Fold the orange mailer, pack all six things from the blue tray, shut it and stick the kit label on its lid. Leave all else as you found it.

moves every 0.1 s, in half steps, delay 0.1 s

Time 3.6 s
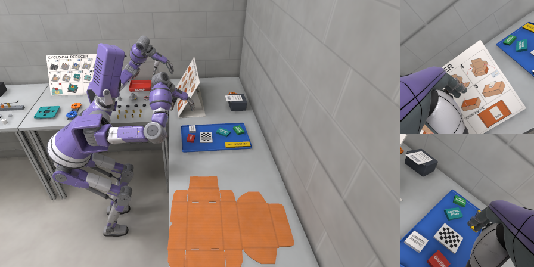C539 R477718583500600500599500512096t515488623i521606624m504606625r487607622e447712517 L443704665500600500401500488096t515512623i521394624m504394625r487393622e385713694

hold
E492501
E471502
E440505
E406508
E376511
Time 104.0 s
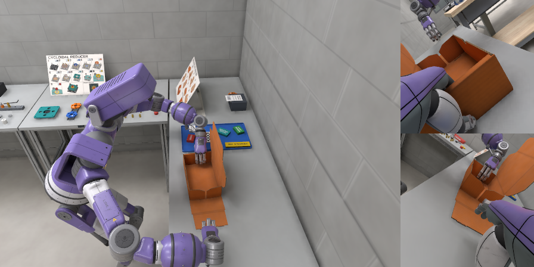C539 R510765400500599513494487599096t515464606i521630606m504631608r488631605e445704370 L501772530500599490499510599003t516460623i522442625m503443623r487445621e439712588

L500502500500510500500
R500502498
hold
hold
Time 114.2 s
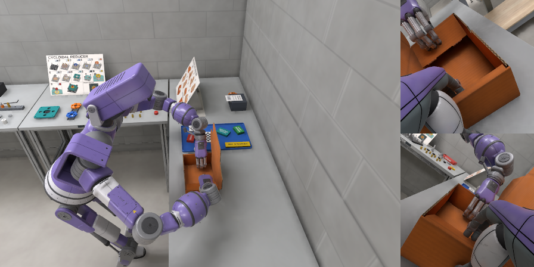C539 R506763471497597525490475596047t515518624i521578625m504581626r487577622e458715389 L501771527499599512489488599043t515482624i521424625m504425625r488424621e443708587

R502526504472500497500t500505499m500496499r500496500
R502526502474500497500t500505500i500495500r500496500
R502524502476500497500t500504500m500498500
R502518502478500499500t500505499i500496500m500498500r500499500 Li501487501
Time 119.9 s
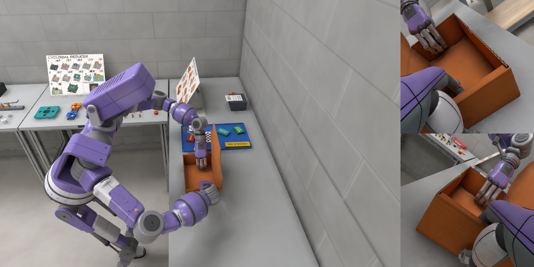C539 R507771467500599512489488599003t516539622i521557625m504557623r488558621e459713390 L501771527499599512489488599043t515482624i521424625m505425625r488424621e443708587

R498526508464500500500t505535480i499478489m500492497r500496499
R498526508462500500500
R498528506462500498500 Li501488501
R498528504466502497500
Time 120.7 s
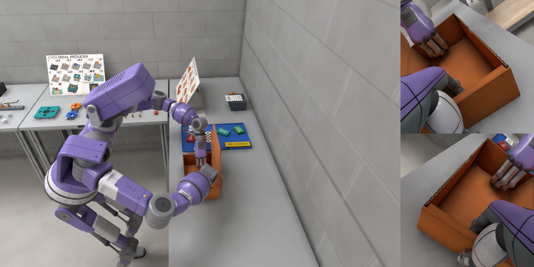C539 R507771468504597476490525596004t516536623i520554623m504555622r488555620e468705398 L501771527499599512489488599043t515482624i521424625m505425625r488424621e443708587

R500526496496500502500
Rt503530486i499485493m500496498 Lt500503500i501485500m499497500r500497500
R500520496502500502500t501511496i500495498m500499499r500499500 L496522504502500502500t500507500i502479499m499492500r500492500
R500516494508500504500t500499500i501500500m500501500r500501500 L496516504498500502500i502478499
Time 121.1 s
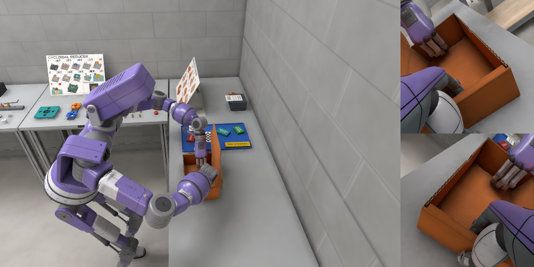C539 R507771468503597476490524597004t515535623i518554623m504555621r488555620e468705398 L501771527499599511489489599047t515485624i521423625m504422625r488421621e443708587

R502510494514500503500i502502501m500502501r500502500 L496508502496502500500i502478499m500493500
R502502494516500503500t500499500i501502501m500503501r500503500 L496502500494502500500i501481499m500495500
R500490494518500503500t500499499i500503500m500503500r500503500 L496496500492500498500
R500486496516500501500t500494500i500507500m500506501r500508501 L498490502492500498500i499505501
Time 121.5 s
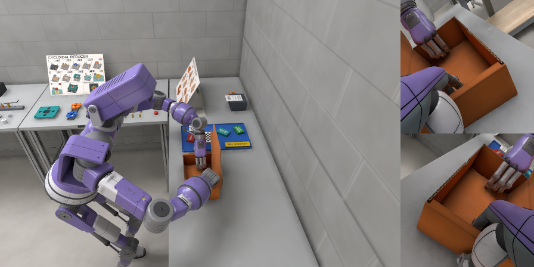C539 R507771467501599487489513599010t516533623i521557624m504558622r488557620e465708395 L501771527499600506489494599066t515489624i522401624m504415625r488416621e441708588

R500486498518500501500t500488500i500516500m500513502r500512501 L498486504490500498500i499514501m500501500
R500488498518500501500t499484501i500520501m500519503r500517501 L500486504490500498500i499515501
R500490496516500503500t499482501i500521501m500519502r499519501 L498488502490500500500
R502490496514502501500i500512501m500514501 L498490500492500500500
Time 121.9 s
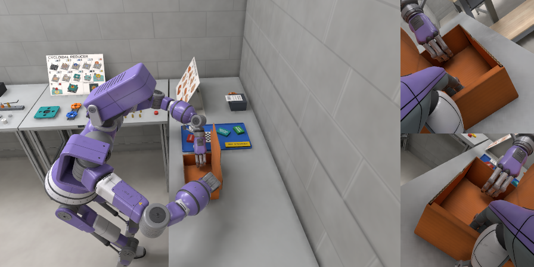C539 R507768467500600499489501599044t515517624i520577625m504576625r488575621e463709391 L500768528500600499489501599059t515489624i521416625m504416625r488416621e439708590

Rr499509500 L500494502
R500500500504500500500t500498500r500504500 L500500502498500500500
hold
L500502500
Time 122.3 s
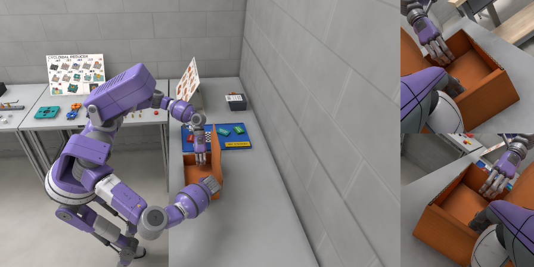C539 R507767467500600504490496599058t515510624i520583625m504583625r487584622e462710390 L500767528500600497489503599058t515489624i521416625m504416625r488416621e438708590

hold
hold
R498502500
R496502500
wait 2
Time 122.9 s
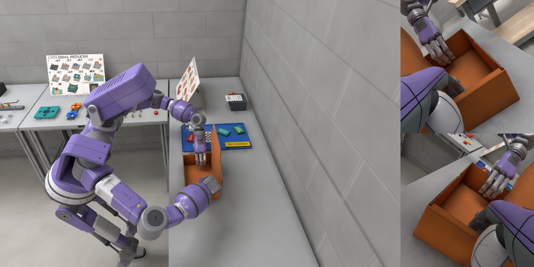C539 R506767467500600504490496599058t515511624i520583625m504583625r487584622e461710390 L500767528500600497489503599058t515489624i521416625m504416625r488416621e439708590

hold
R500480498t500506500i501495500m500495500r500495500 L498480500t500495500i500505500m500505500r500505500
R500458498 L498458500
R500436500i500495500m500495500r500495500 L500438500i500505500m500505500r500505500
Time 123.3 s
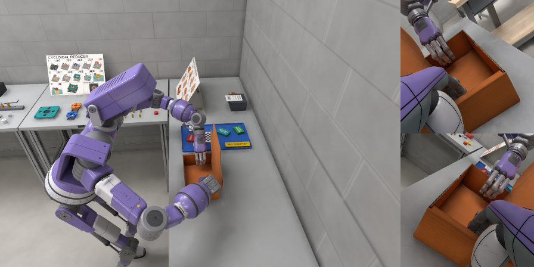C539 R507763467500600504490496599050t515514624i521579625m504580625r488580622e461708389 L500763528500600497489503599052t515486624i521420625m504420625r488420621e438706591

R498432498t500505500m500499500e508464492 L500432502t500497500m500501500
R501440488498500502500t501516497i499491499m500496499 L499438512502502500500t501483498i500510499m500505499
R501456476496500502500t500503500i500498500m500499500r500499500 L495454524504500500500t500497500i500503500m500501500
R499480470494500500500t500496500i500501500 L493480530504500502500t501486497i500509498m500506499
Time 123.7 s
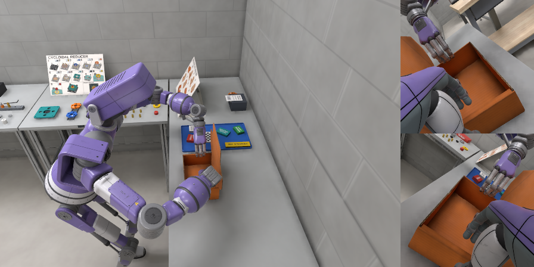C539 R506751464500600502490498599034t515526623i521572625m504576625r488578622e462702386 L500751530501600498490502599035t516475624i521428625m504424625r488422621e437701593

R499492468 L493494532504500502500t499508501i500495501m500499501
R499502478 L495502520
Li500494501
R500502500498500500500
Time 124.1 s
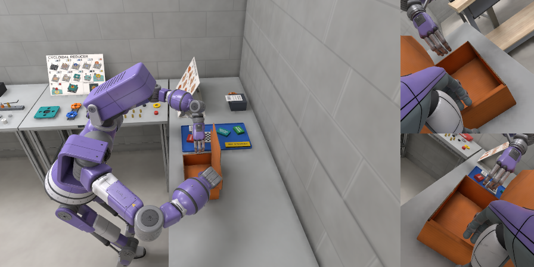C539 R506750460500600501490499599045t515517624i521576625m504577625r488578622e460701384 L499750535500600500490500599044t515482624i521423626m504423626r488422621e435700594

hold
hold
R500508498 L500508498
R502516496 L500516496
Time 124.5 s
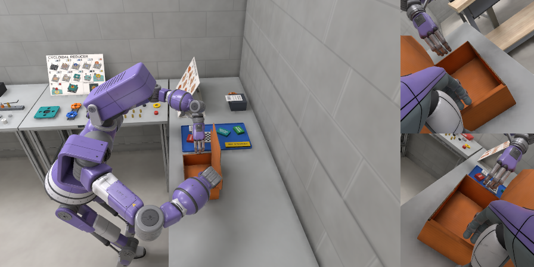C539 R506751460500600500490500599045t515517624i521577625m504577625r488578622e461701384 L499751535500600500490500599045t515483624i521423625m504423626r488422621e435700594

R502520496 L500520498
R500520498 L500520498
R500522498 L500524500
R500530498 L500530502e502502500
